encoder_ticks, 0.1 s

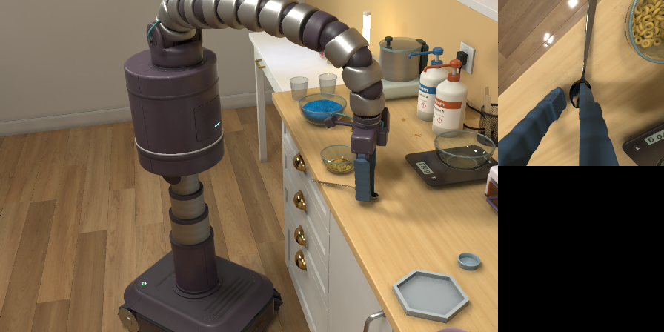R joints 21 27 -7 5 3 26 -22, 734 -124 20, 4 1 -100, -27 96 0, 28. Torso joints 283. Camera 1255 -1300 831, -52 69 -50, 82 57 -5
2288,2354,1963,2101,2083,2344,1794,28,283

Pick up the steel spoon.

2307,2357,1951,2097,2087,2347,1720,28,283
